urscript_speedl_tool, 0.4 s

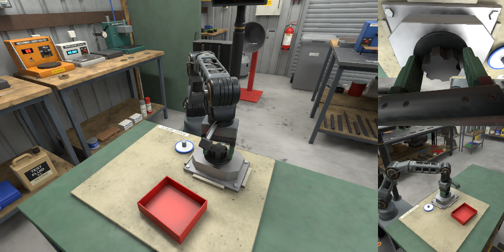R 79 368 436, 0 100 0, -95 0 30, 65. Base. Camera 454, -2 54 84, 100 3 0

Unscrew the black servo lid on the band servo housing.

speedl(in_tool([0.000, 0.002, 0.001, 0.00, 0.00, 1.99]), a=5)
rq_move(79)
set_base([0.000, 0.000, 0.000])
